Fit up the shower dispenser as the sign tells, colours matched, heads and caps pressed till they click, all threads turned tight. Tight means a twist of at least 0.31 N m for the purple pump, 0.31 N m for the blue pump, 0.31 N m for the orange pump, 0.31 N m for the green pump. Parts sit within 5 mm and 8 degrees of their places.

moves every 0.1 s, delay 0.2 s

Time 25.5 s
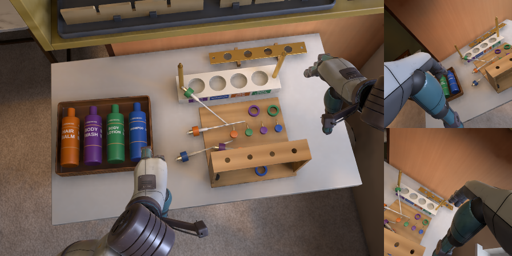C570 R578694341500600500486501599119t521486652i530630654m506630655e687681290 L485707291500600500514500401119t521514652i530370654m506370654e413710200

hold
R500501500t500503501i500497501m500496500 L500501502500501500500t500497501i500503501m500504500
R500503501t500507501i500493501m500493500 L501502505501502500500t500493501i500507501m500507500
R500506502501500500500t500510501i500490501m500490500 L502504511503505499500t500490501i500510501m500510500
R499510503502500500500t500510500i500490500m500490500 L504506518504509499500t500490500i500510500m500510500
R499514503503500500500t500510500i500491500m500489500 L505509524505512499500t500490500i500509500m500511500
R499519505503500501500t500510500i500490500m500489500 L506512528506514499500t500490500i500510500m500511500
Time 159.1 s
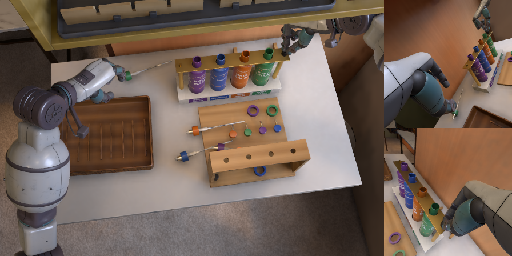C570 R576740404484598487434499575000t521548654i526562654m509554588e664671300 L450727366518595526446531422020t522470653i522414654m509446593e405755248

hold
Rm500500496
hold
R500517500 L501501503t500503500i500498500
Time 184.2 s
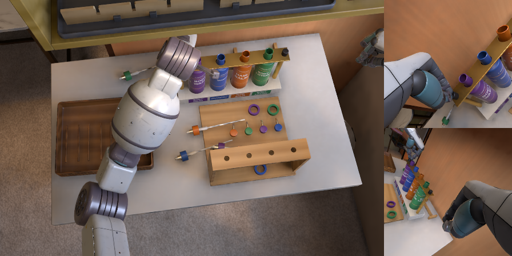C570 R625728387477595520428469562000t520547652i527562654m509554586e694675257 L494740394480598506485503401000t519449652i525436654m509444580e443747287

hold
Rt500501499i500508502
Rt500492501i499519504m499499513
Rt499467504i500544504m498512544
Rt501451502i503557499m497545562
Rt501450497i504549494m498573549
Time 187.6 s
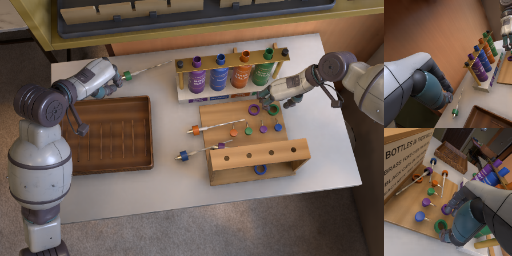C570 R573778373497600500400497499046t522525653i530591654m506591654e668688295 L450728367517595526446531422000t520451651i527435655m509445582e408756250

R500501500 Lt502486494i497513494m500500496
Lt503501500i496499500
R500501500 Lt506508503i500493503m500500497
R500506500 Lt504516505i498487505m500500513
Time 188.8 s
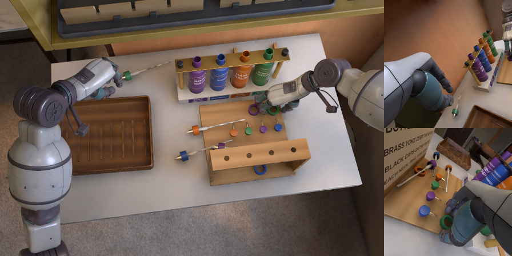C570 R573788373497600500400497499046t522525653i530592654m506591654e666693296 L450728367517595526446531422000t519457652i527434655m509445593e407756250

Lt504473488i503527485m500500496
Lt503482492i501519490m500500496
Lt505490496i504512495m500500496
Lt504497498i503505498m500500496
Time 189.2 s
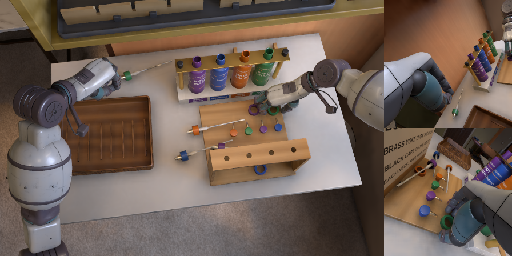C570 R573788373497600500400497499046t522525653i529592654m506591654e666692296 L450728367517595526446531422000t517451650i526441653m509445588e407756250

R500501500t500504500i500497500m500497500 Lt502505501i499497501m500500496
R500502500t500505500i500496500m500496500 Lt501509502i495492503m500500496
R500503500t500505500m500496500 Lm500500497
R501503500t500504500i500496500m500496500 Lt502498500i500503499m500499500
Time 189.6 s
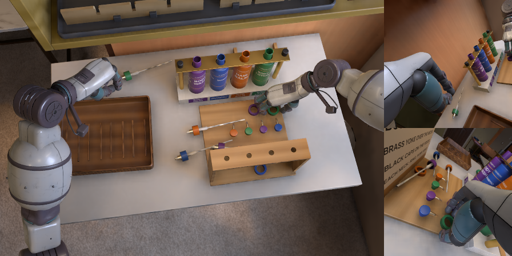C570 R573788373497600500400497499043t522526653i529591654m506590654e666692296 L450728367517595526446531422000t518454650i529439654m509445583e407756250

R501503500500500499500t500504500i500495500m500496500 Lt503481494i502521490m500500502
Rt500504500m500496500 Lt505469488i505531483m500500501
Rt500499500i500494500m500496500 Lt504473489i507525486m500499497
Rm500501500 Lt504481492i506517491m500500496
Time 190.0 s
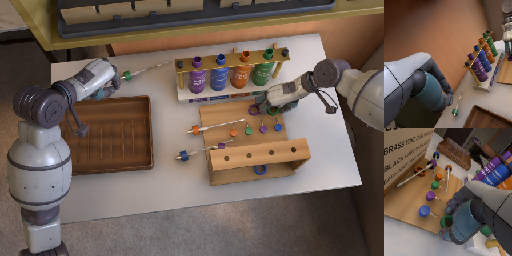C570 R573788373497600500400497500036t522530654i529589655m506584654e665692297 L450728367517595526446531422000t519453650i526441653m509445583e407756250

R501502500i500494500m500501500 Lt503489495i504510495m500500497
R502496500t500501500i500493500 Lt502497498i503504498m500499497
R501487501500501499500i501492499 Lt501505501i502497502m500499497
R499471504500505500500i500493500 Lt500508502i498493503m500499498
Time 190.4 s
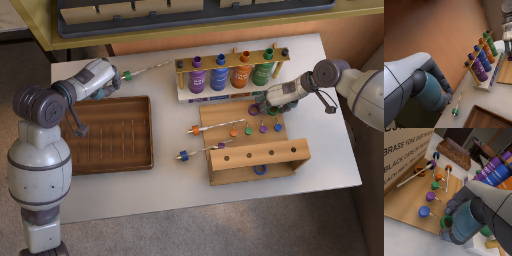C570 R573788373497600500400497500036t522529654i529585655m506585654e665692297 L450728367517595526446531422000t519452649i529440653m509445579e407756250

R496457507501509500500t500505499i500497499m500499500 Li498495502m500501503
R494449509501513500500t501510498i500496498m500498499e509473495 Lt502491497i501511495m500501506
R493447510501515500500t501515497i500493498m500496499e508470495 Lt504475491i504527487
R493447510501516500500t502516497i500490498m500496499e507471495 Lt505469487i505531482m500500501
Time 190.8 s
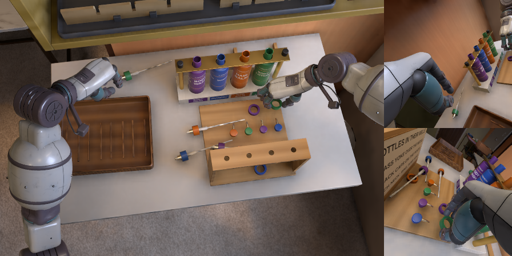C570 R572772375497600501401497511032t521530653i530581655m506584654e669685294 L450728367517595526446531422000t520457650i528438655m509445580e407756250

R494447511501516500500i499489497m500496499e506473495 Lt504478492i505521489m500500497
R493448512501516500500i499488497m500495499e503473498 Lt504486495i503514493
R492449515501516500500e500474500 Lt503494497i503506497m500499497
R489452521501515500500e494475505 Lt502501500i502499500m500499497
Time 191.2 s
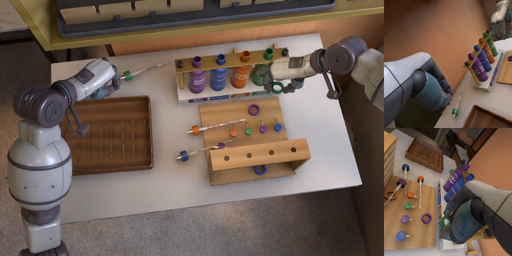C570 R569751380498600503406497533030t521532653i530581655m506583654e671673293 L450728367517595525446531422000t518453649i526441653m509445579e407756250

R487457529501514501500 Lt501508502i501493503m500499497
R486472536499513501500t501512497i500490497m501497499 Lt501508502m500500501
R486487540499512501500t501514497i500489497 Lt501499500i500502499m500501505
R490498534499508501500t502515497e478495520 Lt503482494i503520491m500501506
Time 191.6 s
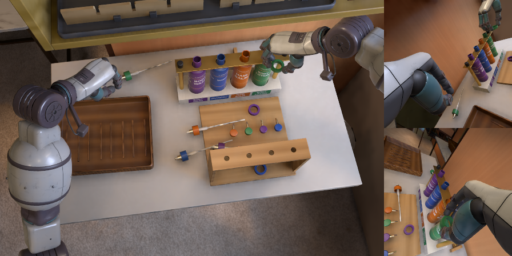C570 R565735389498600504413496549030t521531653i530581655m505582654e669666295 L450728366517595526446531422000t519457650i528435655m509444576e407756250

R494504523499504500500e485498513 Lt505469488i506531483m500501503
R498504510500502500500 Lt504473488i500525485m500500499
R499503502t502511498i499492498m500498499 L501499499t504485494i498513493m500500497
Lt507494498i502507496m500500497
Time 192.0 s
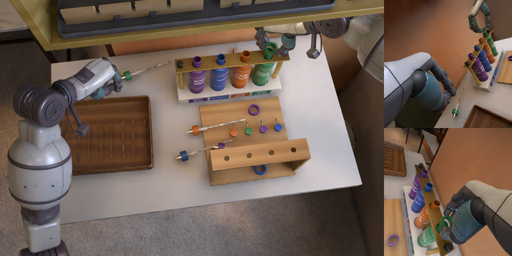C570 R561734401498600501418497558030t521531653i530580655m506582654e660664303 L450728367517595525446531421000t514445646i528447650m509445581e407756250

Lt507502502i502498502m500499497
R500501501 Lt506509503i501491504m500499497
Lt503516505i497484507m500499497
Lt503514504m500500501
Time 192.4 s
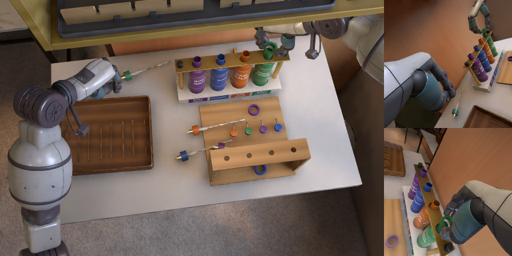C570 R561734401498600502419497558030t522531653i530581655m506582654e660664303 L450728367517595526446531422000t516445646i531447650m509444577e407756250

R500501500501500500500 Lm500501505
R500504499502500500500 Lt501497500i500505498m500501507
R500507499503500500500 Lt503481494i501522490m500501505
R500509500 Lt505469488i505531483m500500501
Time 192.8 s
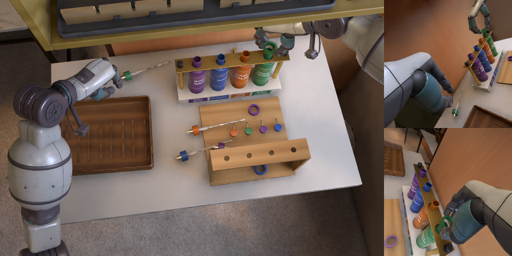C570 R561735401497600503419496558030t522531653i530581655m506582654e660665303 L450728367517595526446531422000t518458650i529435656m509445580e407756250

R500509500 Lt505473489i507523487m500499497
R500509501 Lt505480493i506515492m500500496
R500506500 Lt504488496i505509496m500500497
R500503500 Lt503496499i504502499m500499497
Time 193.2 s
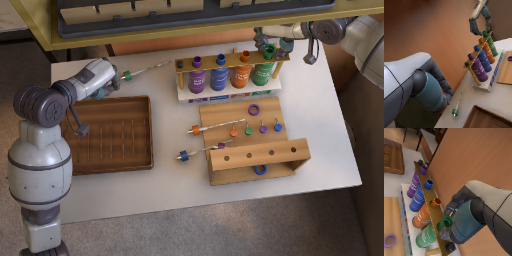C570 R561738401498600505419495558030t522531653i530581655m506582654e660666303 L450728367517595526446531422000t516452649i526443653m509444581e407756250

Lt502504501i502496502m500499497
Lt501509502i496490503m500499498
Li497493502m500501503
Lt502491497i500511495m500501506
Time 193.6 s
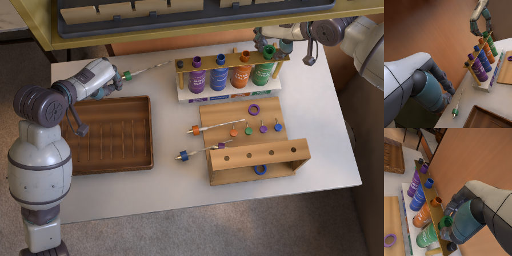C570 R561739401497600505419495558030t522531653i530581655m506582654e660667303 L450728367517595526446531422000t518454650i530437655m509444577e407756250

R500504500 Lt504475491i504523488m500501505
R500508500 Lt505469487i505527484m500500501
R500512500 Lt505477491i505519489m500500497
R500511500 Lt505487495i504513493
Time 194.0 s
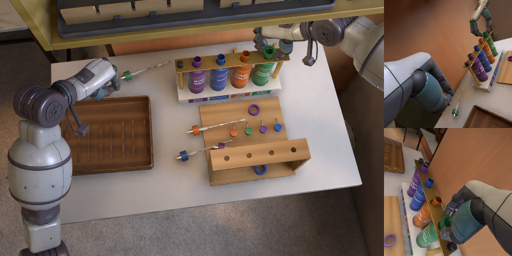C570 R561741401498600505419495558030t522531653i530581655m506582654e660667303 L450728367517595526446531422000t516451649i526443652m509445582e407756250

R500507500 Lt505495498i505505498m500500497
Lt504502500i504499501m500499497
Rt502512497i500491497m500497499 Lt503509502i503492503m500499497
Rt502514497i500490497 Lm500500501
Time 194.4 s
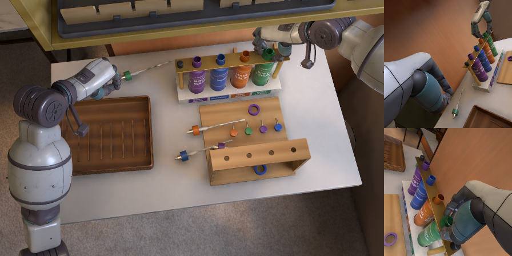C570 R561743401498600505419495558030t522531653i530581655m506582654e660669303 L450728367517595526446531422000t518451648i530441653m509444578e407756250

Rt502515497i500489497m500496499 Lt501499500i499501499m500501505
Lt503481495i501519492m500501506
Lt505469488i504532483m500500503
Lt505473488m500500499
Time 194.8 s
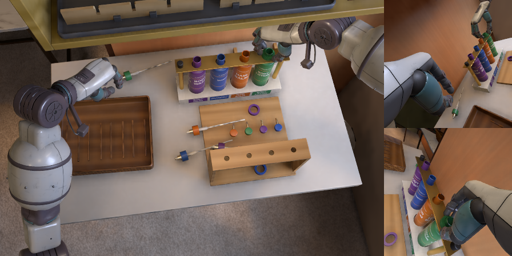C570 R561743401498600505419495558030t522531653i530581655m506582654e660669303 L450728367517595526446531422000t519455649i530438654m509445580e407756250

Lt505486494i500513493m500500497
Lt507497500i503503499m500500497
Lt506504502i503496503m500499497
Lt505510504i502491505m500499497
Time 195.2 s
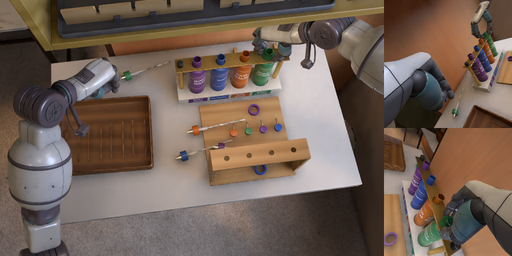C570 R561743401498600505419495558030t522531653i530581655m506582654e660669303 L450728367517595526446531422000t513442645i528451649m509445580e407756250

Lt502516505i498485506m500499497
Lm500500501
Rt501508499i500495499m500498500 Li500489504m500501505
Rt501500500i500499500m500499500 Lt502497500i500503499m500502507
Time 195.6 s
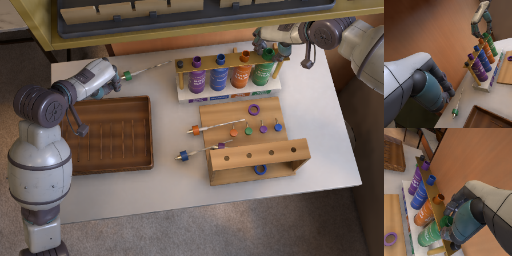C570 R561743401498600505419495558030t522531653i530581655m506582654e660669303 L450728367517595526446531422000t517454649i530438655m509444576e407756250

Rt500499500i500501500m500501500 Lt503481494i500521491
R500502500 Lt505469487i504532483m500500501
Rt500499500i500501500m500501500 Lt505474489i507526486m500499497
Rm500501500 Lt505482493i507518491m500500496
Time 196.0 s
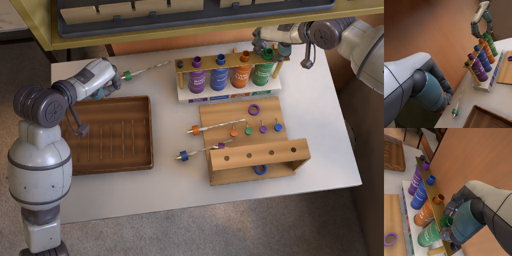C570 R561743401498600505419495558033t522530653i530583655m506584655e660669303 L450728367517595526446531422000t516451649i526442653m509446583e407756250

Rt500495500i500505500m500505500 Lt505490496i506510495m500500497
Rt500491500i499511499m500509500 Lt504497499i505503499m500499497
Rt500490500i499509499m500507500 Lt502505501i502497502m500499497
Ri500504500m500503500 Lt501510503i496490504m500499498
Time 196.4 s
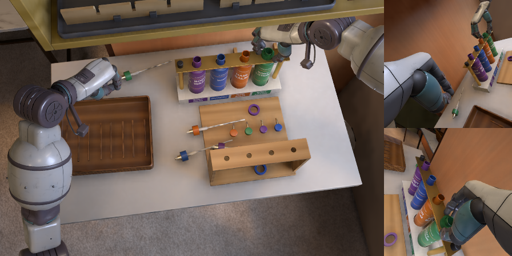C570 R561743401498600505419495558041t522527653i530588655m506589655e660669303 L450728367517595526446531422000t517448648i533444652m509445578e407756250

Rt500495500 Lt501508502m500500503
Rt500497500i500499500 Lt502498500i499503499m500501506
Rt500498500 Lt503481494i500521490m500501506
Rt500499500i500499500 Lt505469488i504532483m500500502
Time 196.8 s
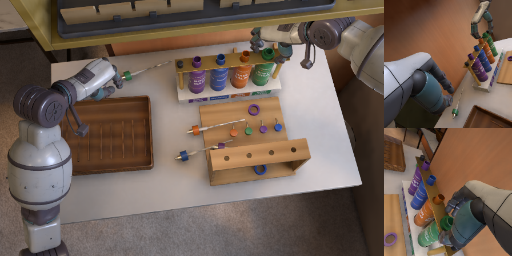C570 R561744401498600505419495558051t521521653i530592655m506592655e660669303 L450728367517595526446531422000t518456650i530436655m509445580e407756250

Lt505474489i507526486m500499497
Rt500500501 Lt505482493i506518491
R500497500t500501500e500496500 Lt504490496i505511495m500500497
R500492500t500501500e500491499 Lt503497499i504504499m500499497
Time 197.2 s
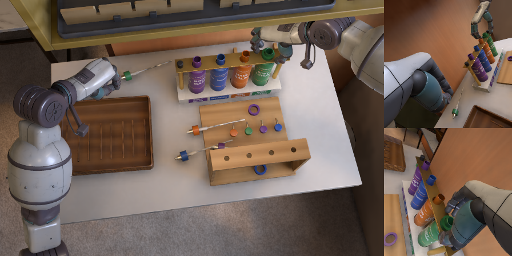C570 R561744401498600505419495558050t521521653i530591655m506592655e660669303 L450728367517595526446531422000t516450649i526441653m509444580e407756250

R500484500t500501500e501490498 Lt502505501i502497502m500499497
R500478500t500502500e501490498 Lt501509502i496491503
R500479495502497500500t500502500e504496497 Lm500501503
R498481488504492500500t500502500e509498492 Lt502498500i500503499m500502506
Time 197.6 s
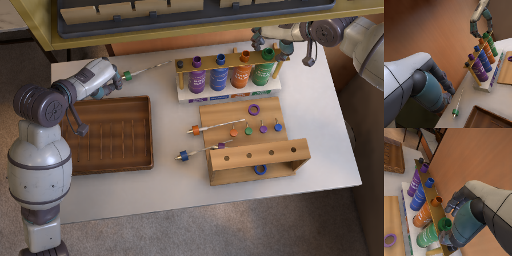C570 R561739401497600505419495558049t521522653i530591655m506592655e660666303 L450728367517595526446531422000t518452649i530439654m509443577e408756250

R499492477505488500500 Lt503481494i501522490m500502506
R500502465504488500500 Lt505469488i505533483m500500502
R501519459502490500500 Lt505474489i507526486m500499497
R500530462500492500500e514511487 Lt505482493i506518491m500500496
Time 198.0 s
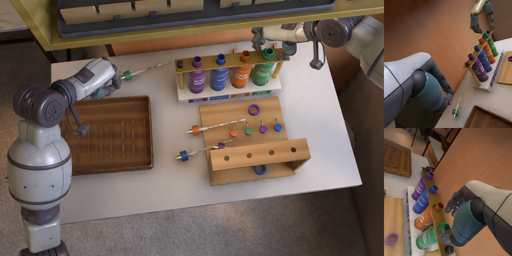C570 R561734393497599511412492546047t522524653i530591655m506592655e666666298 L450728367517595526446531422000t517452649i526441653m509445582e408756249

R498541472497493499500e506513495 Lt504490496i505511495m500500497
R495549481496494499500e498517503 Lt503497498i504504498m500499497
R493552486495494499500e494521507 Lt502505501i502497502m500499497
R493552488495493499500e491521509 Lt500509502i496492503m500499499
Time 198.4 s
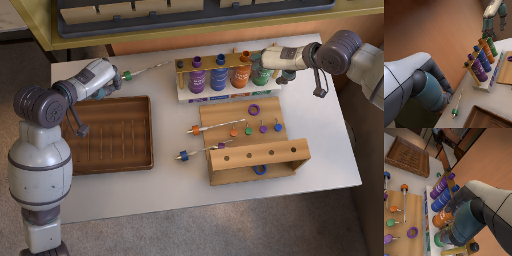C570 R560749380497600509407494537047t522524653i530591655m506592655e669672295 L450728367517595526446531422000t518450648i532442653m509444578e407756250

R494551488496493499500e490522509 Lm500501503
R495548489497494500500e490522508 Lt502491497i501511495m500501506
R495542489497495500500e492519506 Lt504475491i504526487m500501505
R497530493498497500500 Lt505469487i504530482m500500501
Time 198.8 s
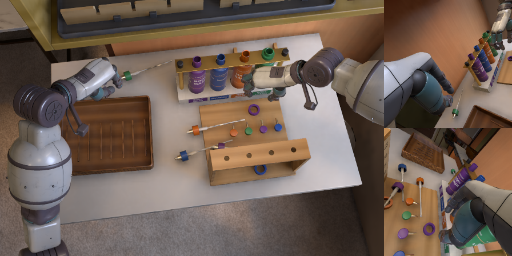C570 R558770375497600503404496528047t522524653i530591655m506592655e665680298 L450728367517595526446531422000t519455650i529439654m509445580e407756250

R498515497499498500500 Lt505477491i504520488m500500497
R499506498 Lt506486495i504514493
Lt505495498i504507497m500500497
Lt504502501i503500501m500499497
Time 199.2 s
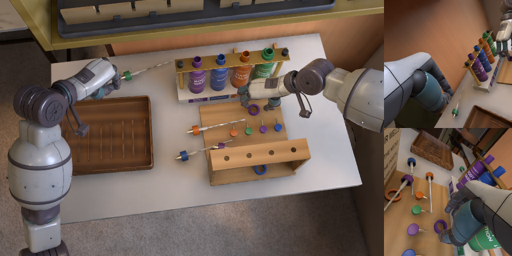C570 R557778373497600501403497525047t522524653i530591655m506592655e664684300 L450728367517595525446531422000t516450648i526441653m509445579e407756250

R500501500 Lt503509502i502493503m500499497
Li499494502m500500501
Lm500501505
Lt502489497i502513495m500501507
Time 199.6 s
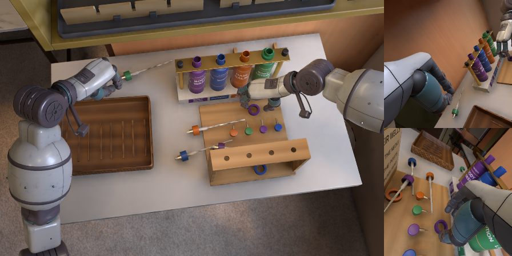C570 R557778373497600501403497525047t522524653i530591655m506592655e664685300 L450728367517595526446531422000t519457650i528435655m509444577e407756250

R500506500 Lt504474491i504527487m500500504
R500512500 Lt505468487i504531482m500499500
R500519500 Lt505475490i505524486m500500496
R500519501 Lt506483494i506517492m500500497
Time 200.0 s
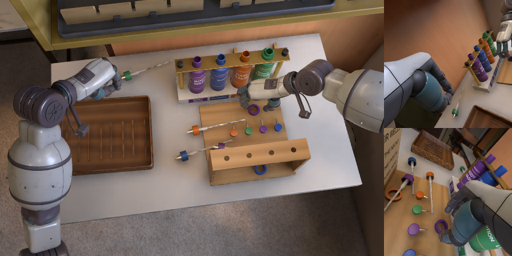C570 R557780373497600501403497525047t522524653i530591655m506592655e663686300 L450728367517595526446531422000t516451648i526442653m509445582e407756250

R500517500 Lt505491497i505510496m500500497
R500513500 Lt504498499i504503499m500499497
R500507500 Lt503506501i502497501m500499497
Lt501509502i497492503m500499499
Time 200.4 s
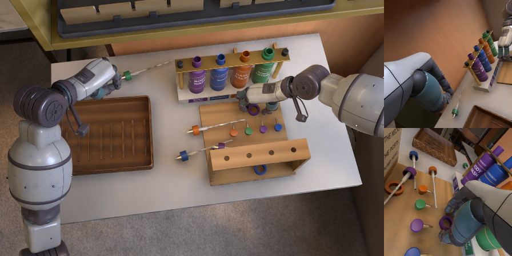C570 R557787373497600501403497525047t522524653i530591655m506592655e662689300 L450728367517595525446531422000t518450648i530441653m509444578e407756250

Li498494502m500501503
Lt501498500i499504499m500502506
R500502500500500500500 Lt503481494i500521490m500501506
Lt505469488i505532483m500500502
